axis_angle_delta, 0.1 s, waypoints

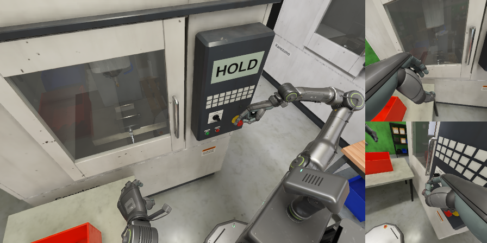R 404 -291 1235, -16 42 -89, 92 39 2, 0, tips 39 93 113, 34 131 145, 6 48 76, -12 45 70, -26 45 65. L 492 334 1277, 23 -42 -88, -97 -1 -25, 57, tips 18 -17 148, 25 -93 149, 5 -92 149, -15 -93 145, -33 -97 130. Camera 183 437 2023, 47 -47 -74, -71 -71 0

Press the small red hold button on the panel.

right position: 0.3 3.9 -3.5; rotation: 0.88 -0.17 0.43 15.1; thumb: 0.1 -0.1 0.0; index: 0.0 0.0 0.0; middle: 0.0 -0.1 0.1; ring: 0.0 -0.1 0.0; little: 0.0 0.0 0.0
left position: 2.2 -3.5 -0.2; rotation: -0.94 -0.29 -0.18 11.7; gripper: 4.9; thumb: 0.0 -0.2 0.0; index: 0.0 0.2 0.0; middle: 0.0 0.1 0.0; ring: 0.0 0.1 0.0; little: 0.0 0.2 0.0
